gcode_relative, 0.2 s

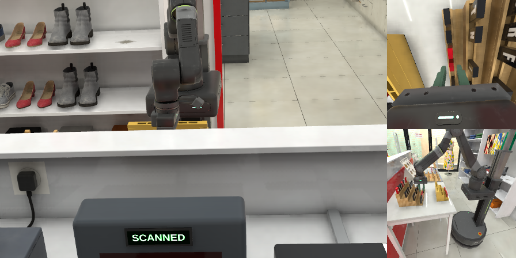R 624 24 79, 0 0 -100, 100 -2 0, 26. Base. Camera 2020 252 751, -91 -10 -40, -9 99 -5

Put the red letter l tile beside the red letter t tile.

G91 G1 X-0.1 Y0.2 Z-14.7
